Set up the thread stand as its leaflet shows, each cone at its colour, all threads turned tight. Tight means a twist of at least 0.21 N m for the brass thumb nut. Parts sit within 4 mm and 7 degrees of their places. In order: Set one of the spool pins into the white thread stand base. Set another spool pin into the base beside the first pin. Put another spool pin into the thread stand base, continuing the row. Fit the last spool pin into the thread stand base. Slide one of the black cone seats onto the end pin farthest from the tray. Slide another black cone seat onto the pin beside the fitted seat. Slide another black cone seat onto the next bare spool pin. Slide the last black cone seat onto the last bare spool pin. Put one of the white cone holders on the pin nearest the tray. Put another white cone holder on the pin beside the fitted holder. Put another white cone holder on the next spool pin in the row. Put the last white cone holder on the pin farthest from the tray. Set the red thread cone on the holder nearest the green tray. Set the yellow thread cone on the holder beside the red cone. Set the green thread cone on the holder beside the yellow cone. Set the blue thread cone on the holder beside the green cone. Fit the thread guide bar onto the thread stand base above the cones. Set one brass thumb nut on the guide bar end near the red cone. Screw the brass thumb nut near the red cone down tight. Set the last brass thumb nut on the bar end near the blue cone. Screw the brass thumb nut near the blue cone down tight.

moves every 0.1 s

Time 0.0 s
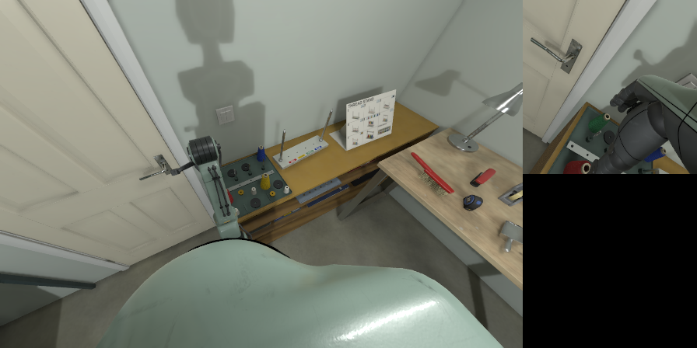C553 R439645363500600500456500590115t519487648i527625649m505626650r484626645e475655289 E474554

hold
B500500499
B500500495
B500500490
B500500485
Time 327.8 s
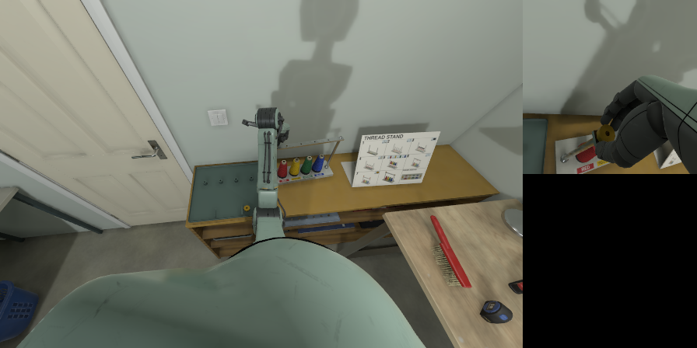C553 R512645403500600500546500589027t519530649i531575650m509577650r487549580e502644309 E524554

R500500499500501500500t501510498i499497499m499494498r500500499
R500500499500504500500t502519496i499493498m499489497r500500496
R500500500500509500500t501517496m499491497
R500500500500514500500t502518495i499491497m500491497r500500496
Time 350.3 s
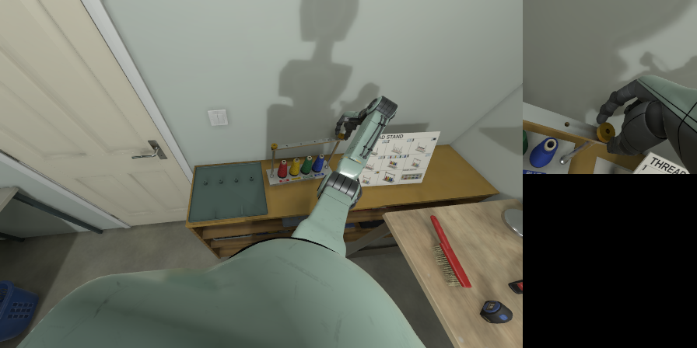C553 R597644420499600503506497600001t503542649i538572649m508554584r487551574e554612320 E524554

Rt508504500i495494499
Rt510504500i495495498
Rt510504499i493496498
Rt511504498i492496497
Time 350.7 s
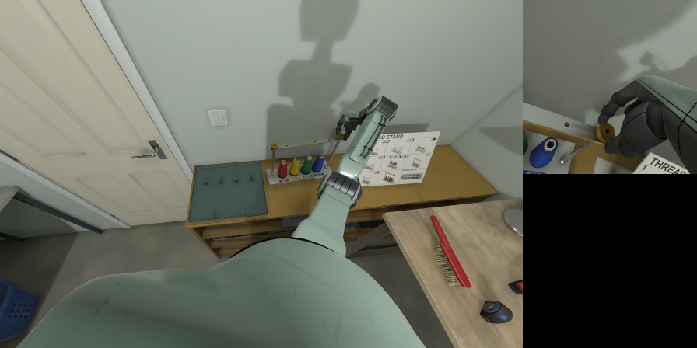C553 R597644420499600503506497600005t506539649i535574650m508554584r487551574e554612320 E524554

Rt513505498i492495497
Rt513506498i492494498
Rt512507498i493493498
Rt510509498i495492498
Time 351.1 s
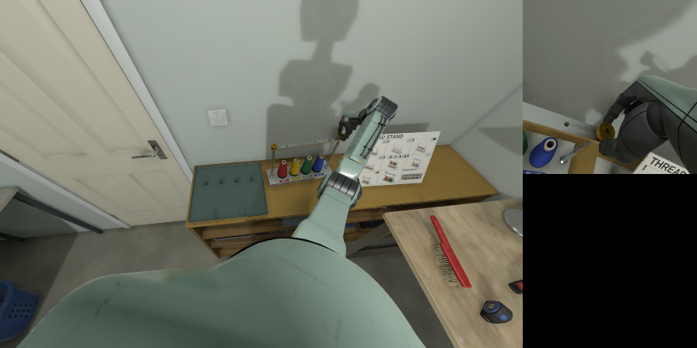C553 R597644420499600503506497600012t516535649i524579650m508554584r487551574e554612320 E524554

Rt504499500i496501500
Rt502497500i498504500
Rt501496500i500504500
Rt496497500i505503500
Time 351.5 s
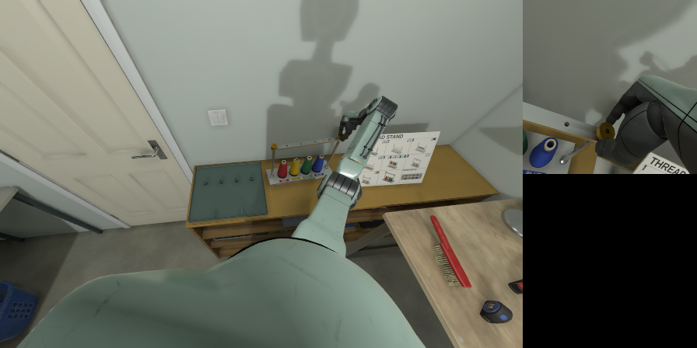C553 R597644420499600503506497600017t520532649i520582650m508554584r487551574e554612320 E524554

Rt488501500i512499500
Rt482506500i516494500
Rt483509499i515491499
Rt492510499i508491499
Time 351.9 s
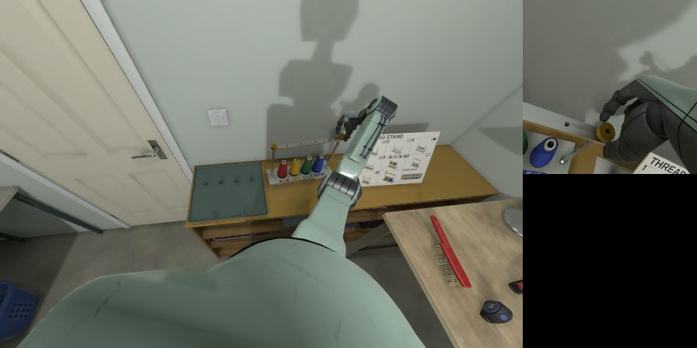C553 R597644420499600503506497600012t503535649i537578650m508554584r487551574e554612320 E524554

Rt501510499i500491499
Rt507510500i495490499
Rt509507500i495493499
Rt508505500i495494498
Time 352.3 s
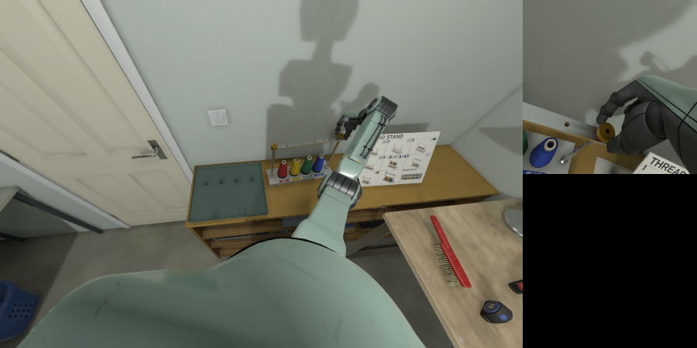C553 R597644420499600503506497600001t503542649i538572650m508554584r487551574e554612320 E524554

Rt509504500i495495498
Rt510504499i494495498
Rt511504499i493496498
Rt512504498i492495497
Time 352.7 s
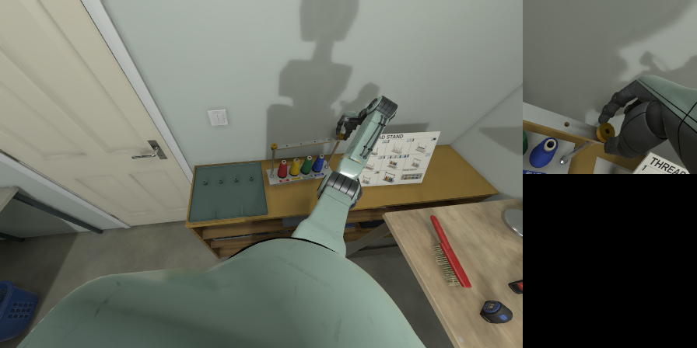C553 R597644420499600503506497600006t507539649i534575650m508554584r487551574e554612320 E524554

Rt512505498i491495497
Rt512507498i492493498
Rt511508498i494492498
Rt506500500i495500500
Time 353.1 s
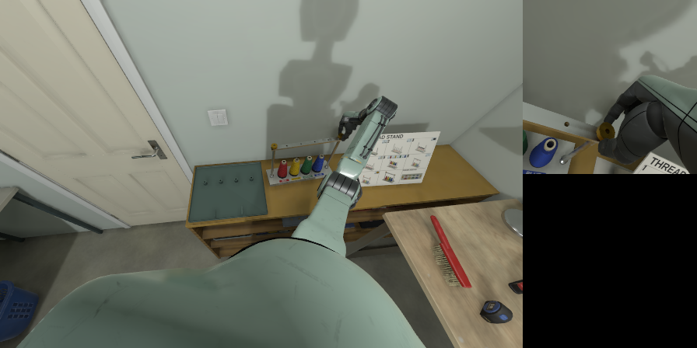C553 R597644420499600503506497600013t517534649i523579650m508554584r487551574e554612320 E524554

Rt504498499i498502499
Rt502496499i499504499
Rt499497500i502503500
Rt491499500i508501500
